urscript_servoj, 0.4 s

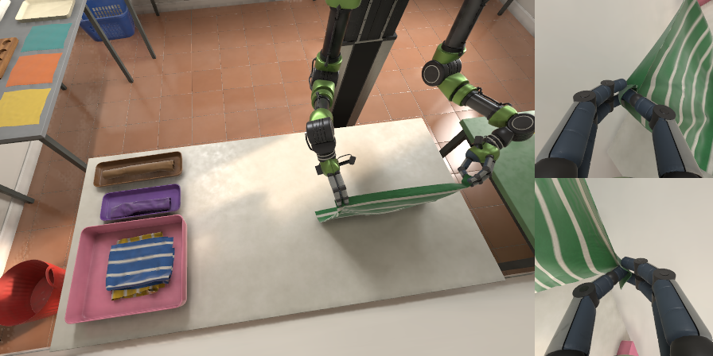R joints 20 -5 116 24 -86 -16, 588 -291 289, 94 14 -31, 33 -20 92, 0, tips 0 -3 146, 12 5 147, -12 6 147. L joints 16 3 100 56 -98 -25, 587 151 288, 73 -67 -14, -54 -43 -72, 0, tips 0 4 146, 12 -5 148, -12 -4 147. Torso joints 766. Base. Camera 844 -563 1057, -44 6 -90, 16 99 -1
servoj([0.3494, -0.0813, 2.0289, 0.4127, -1.5046, -0.2872]) # right
rq_move(255) # right
set_thumb([0.000, -0.003, 0.146]) # right
set_index([0.012, 0.005, 0.147]) # right
set_middle([-0.012, 0.006, 0.147]) # right
servoj([0.2848, 0.0451, 1.7377, 0.9776, -1.7127, -0.4395]) # left
rq_move(255) # left
set_thumb([0.000, 0.004, 0.146]) # left
set_index([0.012, -0.005, 0.148]) # left
set_middle([-0.012, -0.004, 0.147]) # left
set_torso([0.766])
set_base([0.000, 0.000, 0.0000])

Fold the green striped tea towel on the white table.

servoj([0.2990, -0.0044, 1.9518, 0.3365, -1.5097, -0.2594]) # right
set_thumb([0.000, 0.016, 0.135]) # right
set_index([0.012, -0.011, 0.139]) # right
set_middle([-0.012, -0.010, 0.140]) # right
servoj([0.2595, 0.1193, 1.6497, 0.9253, -1.6887, -0.4721]) # left
set_thumb([0.000, -0.014, 0.136]) # left
set_index([0.012, 0.012, 0.140]) # left
set_middle([-0.012, 0.011, 0.140]) # left
